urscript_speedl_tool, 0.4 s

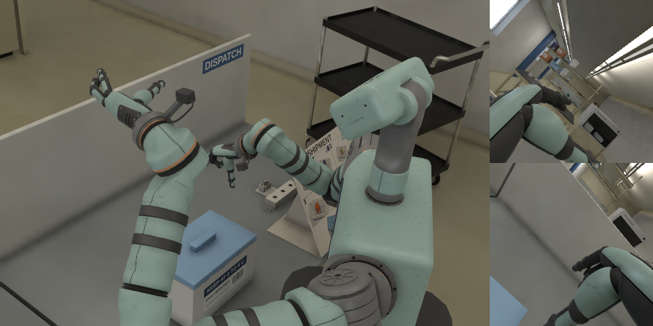R -4 899 1334, -14 99 10, -79 -17 58, 59, tips 13 -10 103, 13 86 105, 5 37 63. L -156 458 943, 0 -8 100, 100 9 0, 81, tips 13 10 103, 18 -89 104, 3 -89 105. Base. Camera 2036, 4 54 84, 100 -7 0

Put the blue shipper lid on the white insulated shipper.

halt
